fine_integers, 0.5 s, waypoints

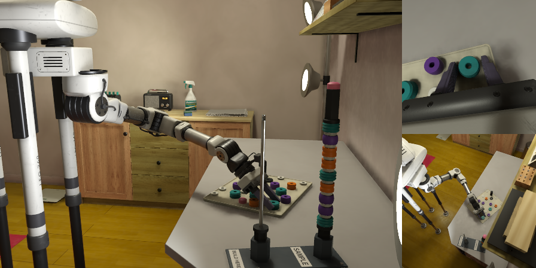R 817 -23 26, 63 -40 -67, -54 -84 0, 46. Base. Camera 583 -1172 499, 0 98 -21, 100 -1 -1
81726,-2312,2568,25754,-7500,11433,4590,0,0,0

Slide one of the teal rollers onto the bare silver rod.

81726,-2313,2569,25764,-7497,11429,0,-1,14,1
